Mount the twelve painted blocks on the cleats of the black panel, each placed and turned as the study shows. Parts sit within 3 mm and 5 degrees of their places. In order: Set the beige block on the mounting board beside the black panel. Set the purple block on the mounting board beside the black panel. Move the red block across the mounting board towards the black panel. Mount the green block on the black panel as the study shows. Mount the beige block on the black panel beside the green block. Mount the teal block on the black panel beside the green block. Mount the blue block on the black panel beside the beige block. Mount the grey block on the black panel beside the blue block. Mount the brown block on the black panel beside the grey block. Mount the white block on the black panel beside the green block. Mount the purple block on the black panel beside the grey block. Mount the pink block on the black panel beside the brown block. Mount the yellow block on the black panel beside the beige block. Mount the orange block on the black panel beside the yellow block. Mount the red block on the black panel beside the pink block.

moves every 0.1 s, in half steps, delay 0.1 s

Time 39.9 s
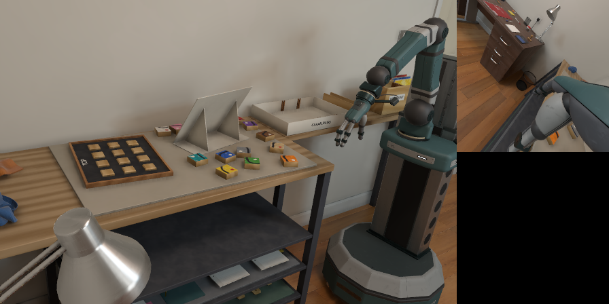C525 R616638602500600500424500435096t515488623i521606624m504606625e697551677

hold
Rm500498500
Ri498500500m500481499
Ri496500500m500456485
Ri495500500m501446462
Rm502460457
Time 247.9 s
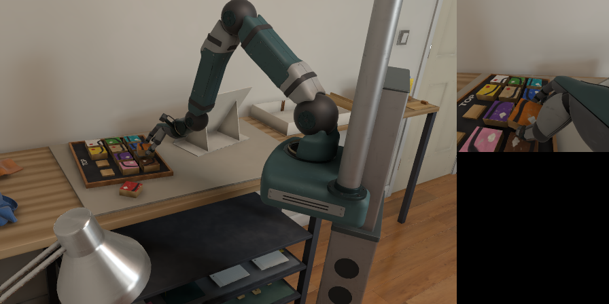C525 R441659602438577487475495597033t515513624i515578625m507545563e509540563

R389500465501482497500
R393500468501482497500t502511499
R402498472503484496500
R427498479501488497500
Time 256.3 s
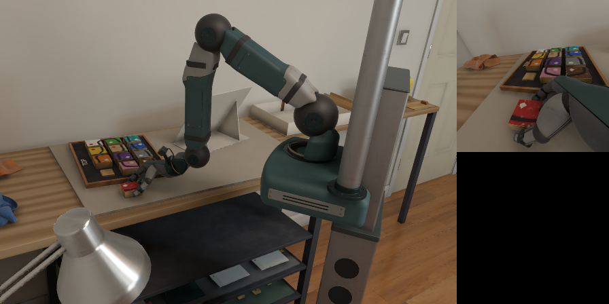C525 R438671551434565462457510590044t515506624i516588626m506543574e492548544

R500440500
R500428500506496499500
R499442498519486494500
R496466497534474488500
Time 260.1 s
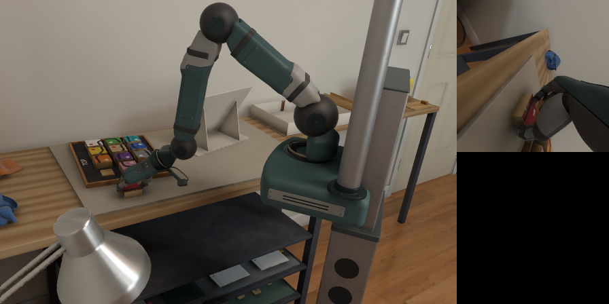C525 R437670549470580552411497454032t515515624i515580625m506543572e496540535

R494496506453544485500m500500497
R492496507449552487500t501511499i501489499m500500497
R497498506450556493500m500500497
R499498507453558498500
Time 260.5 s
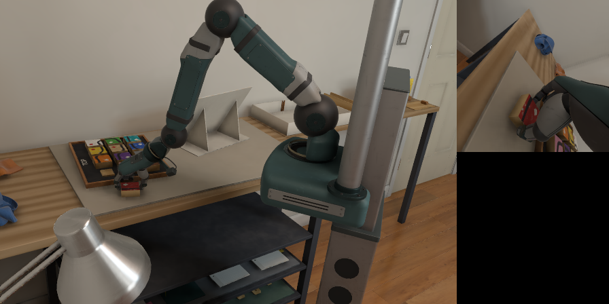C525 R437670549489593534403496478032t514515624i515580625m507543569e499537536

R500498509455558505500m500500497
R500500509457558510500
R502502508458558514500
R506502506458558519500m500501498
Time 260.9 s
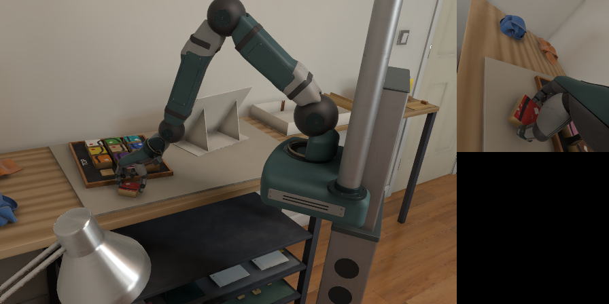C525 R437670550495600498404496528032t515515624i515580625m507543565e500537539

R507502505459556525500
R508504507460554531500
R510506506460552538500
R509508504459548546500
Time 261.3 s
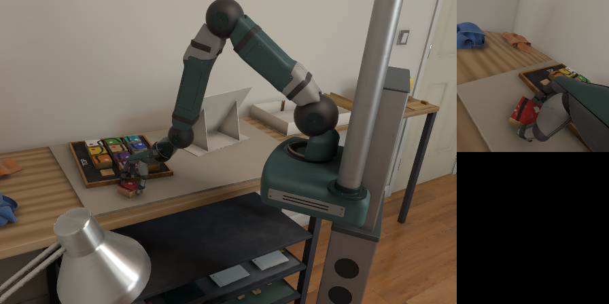C525 R437670550476594476421496562032t515515624i515580625m507544563e498539541

R510508501462540551500
R507508501471528543500
R505504502481518531500
R502490504490510519500
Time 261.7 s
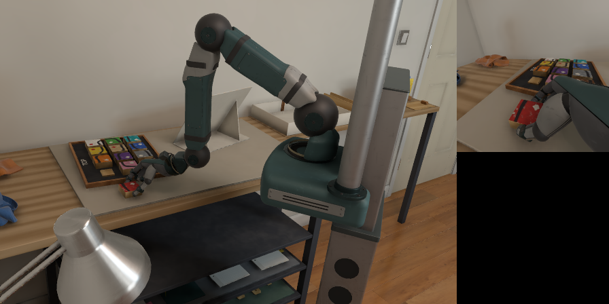C525 R437670550436569465449496586032t515515624i515580625m507544563e492550544

R495474507497504506500
R478456522504502498500
R462448539505502493500
R443460559506504490500
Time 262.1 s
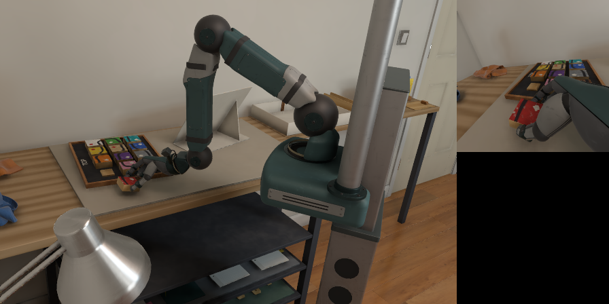C525 R435665553430562466453496588032t515515624i515580625m507544563e493548545

R428480572507504487500
R425492576507504487500
R432496572505502488500
R451498557504502491500
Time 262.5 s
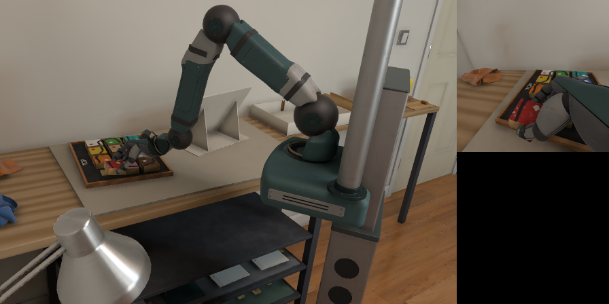C525 R421660566434569470455496589032t515515624i515580625m507544563e497543548

R472498536503500494500
R487498518
hold
hold
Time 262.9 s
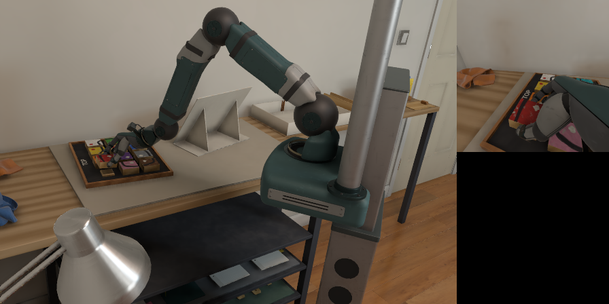C525 R414659575438573472455496589032t515515624i515580625m507544563e497545550

hold
R506504503498504508500
R509510504494508515500
R505520502
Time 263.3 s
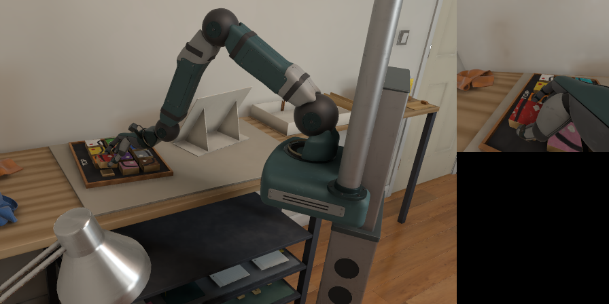C525 R414660575435571473457495590032t515515624i515580625m507544563e497545551

R503530501
R500528500
R500522500
R500514500
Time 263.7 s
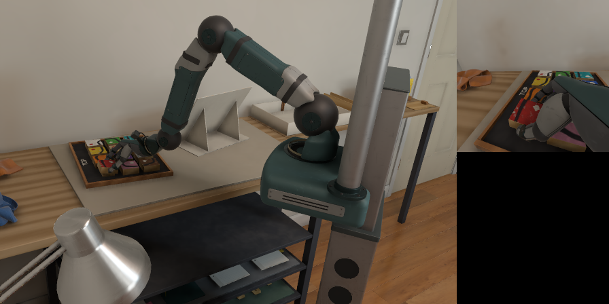C525 R415665575432568473459495591032t515515624i515580625m507544563e494550552

R500510500
R500508500
R497508499
R497506499
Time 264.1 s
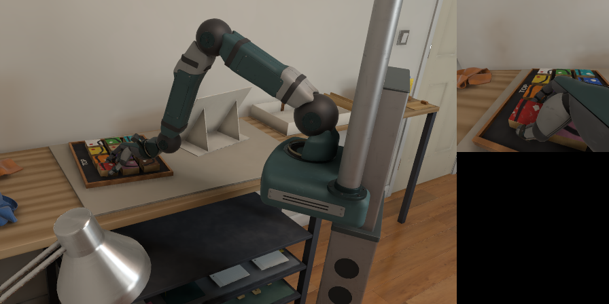C525 R414667575432568473459495591032t515515624i515580625m507544563e493553552

R499504498t501508499i500492499
Rt500503500i500497500
R501502497t500499500i500501500
Rt500497500i501503500
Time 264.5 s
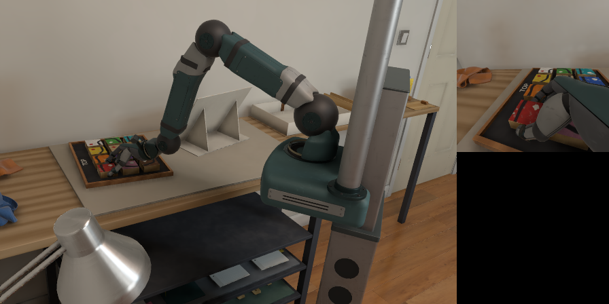C525 R414668575432568473459496591033t516515624i515580625m507544563e492553552

Rt500497500i500503500
hold
Ri500501500
hold
R500496500
R502482499
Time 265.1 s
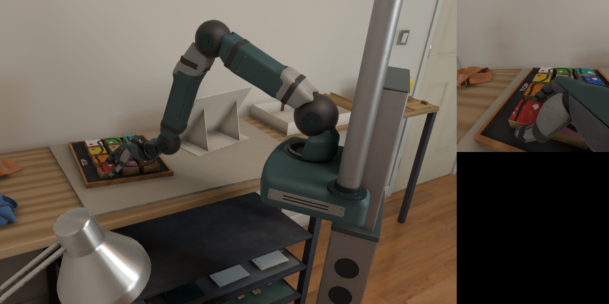C525 R414668575432568473459496591038t515511624i515584626m507544563e492553552

R508462498502498499500t500493500i500506500m500499503
R526436490511492494500t500486500i500512500m500500506
R550420479520486487500m500499507
R578414468528478480500m500500506
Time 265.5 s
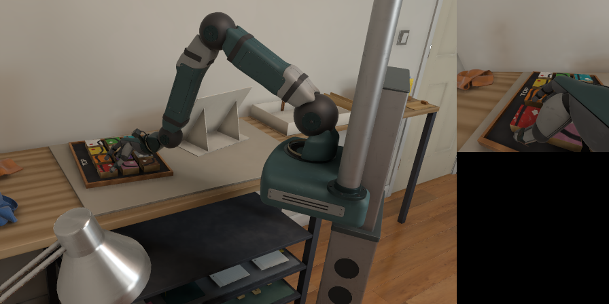C525 R417660574434571473456493590047t515505625i515590626m507544566e496546551

R599418459536472473500m500500505
R607422457537468472500
R600432458536468473500m500500502
R576454467527474478500
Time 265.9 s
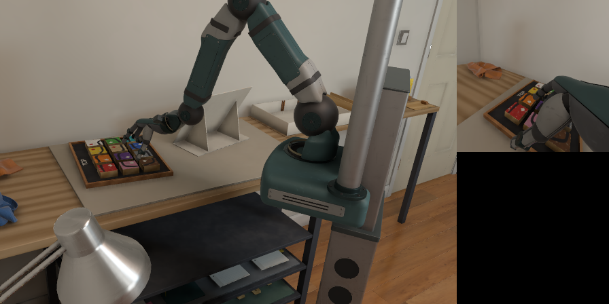C525 R437643567452586482439481577057t515497624i515596626m507544573e515524543

R548478476516482484500
R523494487
hold
hold
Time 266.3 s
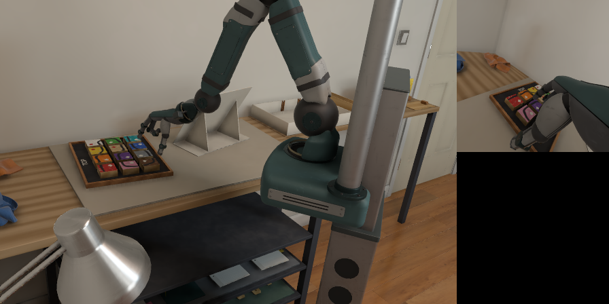C525 R449637562463592489427479565057t515497624i515596626m507543574e527516538

hold
hold
hold
hold
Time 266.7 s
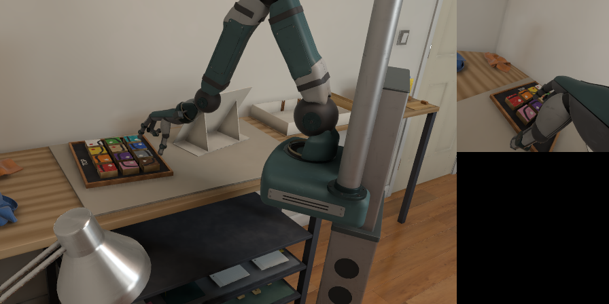C525 R450637562464593489427479565057t515497624i515596626m507543574e527516538

hold
hold
hold
hold
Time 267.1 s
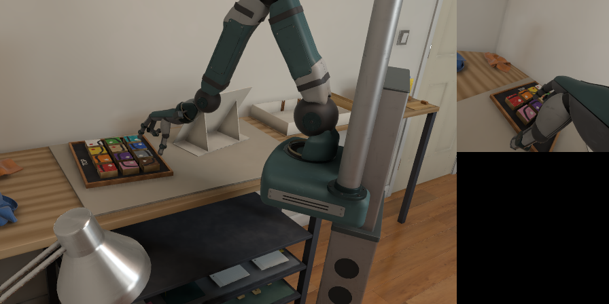C525 R450637562464593489427479565057t515497624i515596626m507543574e527516538

done
